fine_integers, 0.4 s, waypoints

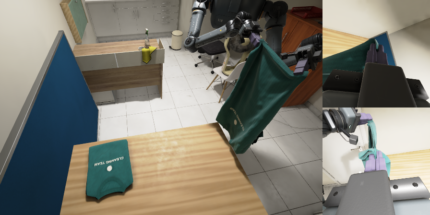R 462 218 1476, 78 59 -20, 62 -78 9, 4. L 649 399 1477, 97 -13 -21, 8 -66 75, 5. Base. Camera 1367 195 1838, -57 -34 -75, -52 85 1
46150,21798,147592,-20485,-8051,-17207,439,64917,39927,147734,19215,7478,14579,454,0,0,0

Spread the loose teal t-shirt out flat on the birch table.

46108,21763,147618,-20458,-8031,-17218,0,64959,39958,147736,19218,7474,14622,0,7,-19,0
